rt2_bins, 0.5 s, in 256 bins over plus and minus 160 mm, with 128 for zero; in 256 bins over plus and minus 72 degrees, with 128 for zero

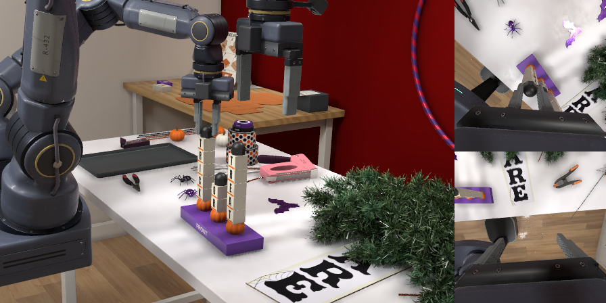R 321 -501 383, 0 0 -100, 0 -100 0, 110. L 469 -83 226, 0 0 -100, 68 -73 0, 27. Base. Camera -251 -1272 571, 53 80 -27, 84 -54 3

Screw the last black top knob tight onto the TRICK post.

0 128 128 128 128 128 128 0 128 129 128 128 128 28 203 128 128 128
